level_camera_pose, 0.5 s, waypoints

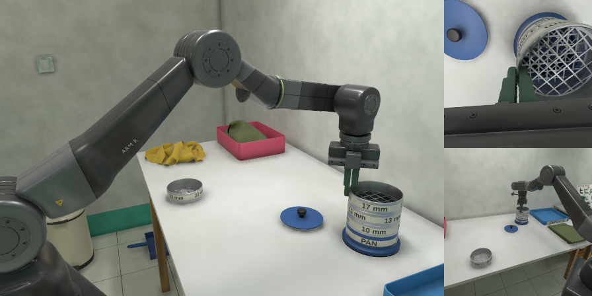R 301 386 740, 0 100 0, 94 0 -35, 3. Base. Camera 520, -2 33 94, 100 5 0
R575597435500600500594500465003 B500500500

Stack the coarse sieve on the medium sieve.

R575597435500600500594500465030
